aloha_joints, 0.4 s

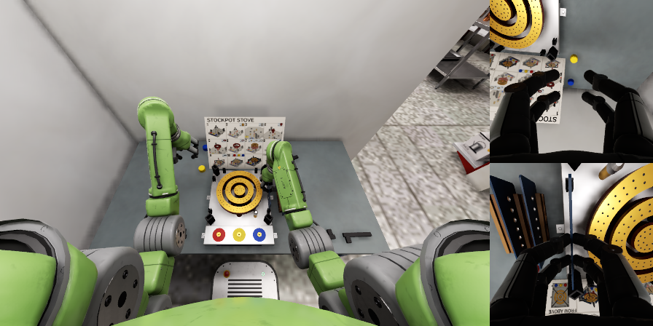R joints -11 -13 55 62 132 135 50, 472 -114 122, -4 3 -100, -1 100 3, 0, tips 18 -5 145, 18 7 146, -18 7 145, -18 -5 146. L joints 5 -18 82 65 62 -149 -29, 524 232 319, 27 1 -96, -7 100 -1, 34, tips 19 25 146, 18 -25 147, -18 -25 147, -18 25 146. Torso joints 831. Base. Head 0 55. Camera 106 0 847, 57 0 -82, 0 -100 0
[0.084, -0.316, 1.434, 1.139, 1.083, -2.609, -0.505, 0.27, 0.019, 0.025, 0.146, 0.018, -0.025, 0.147, -0.018, -0.025, 0.147, -0.018, 0.025, 0.146, -0.186, -0.221, 0.957, 1.088, 2.298, 2.363, 0.876, 0.00, 0.018, -0.005, 0.145, 0.018, 0.007, 0.146, -0.018, 0.007, 0.145, -0.018, -0.005, 0.146, 0.831, 0.000, 0.000, 0.000, 0.001, 0.961]

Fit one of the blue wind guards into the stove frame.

[0.084, -0.314, 1.432, 1.138, 1.082, -2.608, -0.506, 0.27, 0.019, 0.025, 0.146, 0.018, -0.026, 0.146, -0.018, -0.025, 0.147, -0.018, 0.025, 0.146, -0.191, -0.246, 0.935, 1.143, 2.329, 2.307, 0.918, 0.00, 0.018, 0.025, 0.123, 0.018, -0.037, 0.109, -0.018, -0.036, 0.111, -0.018, 0.036, 0.111, 0.831, 0.000, 0.000, 0.000, 0.001, 0.961]
